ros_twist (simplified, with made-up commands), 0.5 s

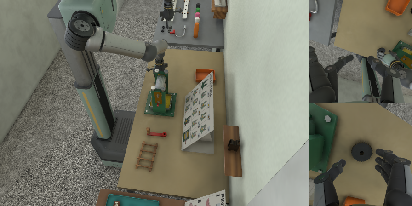R 360 140 50, 1 0 -100, -49 87 -1, 75, tips 0 -47 145, 23 45 146, 0 45 147, -23 45 146. L 391 366 324, 0 -1 -100, 32 -95 1, 34, tips 0 27 145, 23 -103 129, 0 -25 147, -23 -101 131. Base. Camera 563 -1037 1277, -13 61 -78, 99 16 -5

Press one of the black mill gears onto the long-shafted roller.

right_twist: {linear: {x: -0.017, y: 0.002, z: -0.054}, angular: {x: 0.00, y: 0.00, z: 0.00}}
right_gripper: {position: 0.075}
right_thumb: {thumb_x: 0.000, thumb_y: 0.000, thumb_z: 0.000}
right_index: {index_x: 0.000, index_y: 0.000, index_z: 0.000}
right_middle: {middle_x: 0.000, middle_y: 0.000, middle_z: 0.000}
right_ring: {ring_x: 0.000, ring_y: 0.000, ring_z: 0.000}
left_twist: {linear: {x: 0.000, y: 0.000, z: 0.000}, angular: {x: 0.00, y: 0.00, z: 0.00}}
left_gripper: {position: 0.034}
left_thumb: {thumb_x: 0.000, thumb_y: 0.000, thumb_z: 0.000}
left_index: {index_x: 0.000, index_y: 0.000, index_z: 0.000}
left_middle: {middle_x: 0.000, middle_y: 0.000, middle_z: 0.000}
left_ring: {ring_x: 0.000, ring_y: 0.000, ring_z: 0.000}
cmd_vel: {linear: {x: 0.000, y: 0.000}, angular: {z: 0.000}}
